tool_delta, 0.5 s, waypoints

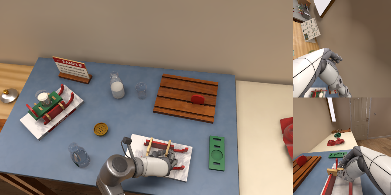R 30 913 355, 29 72 63, 93 -7 -36, 3, tips 17 39 134, 25 59 135, 7 59 135, -11 47 60. L -684 342 453, 73 17 66, 67 -35 -65, 104, tips 9 10 133, 25 -112 135, 6 -113 135, -11 -113 131. Camera 996, -4 83 55, 100 5 0

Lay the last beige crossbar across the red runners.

R491499511500494499497t500515495i498493497m499493496r500500500 L500500500500500500500
